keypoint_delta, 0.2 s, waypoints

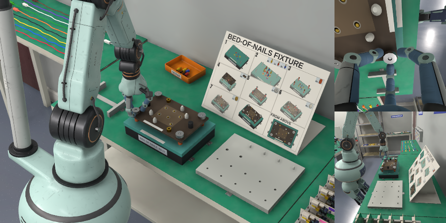R -172 1170 1423, 0 100 1, -98 0 -19, 32, tips 0 -24 146, 21 12 147, -21 12 146. Base. Camera 2081, -3 64 77, 100 5 0

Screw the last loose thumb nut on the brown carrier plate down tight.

R500500500492500528509500473t500501500i500500500m500500500 B500500500
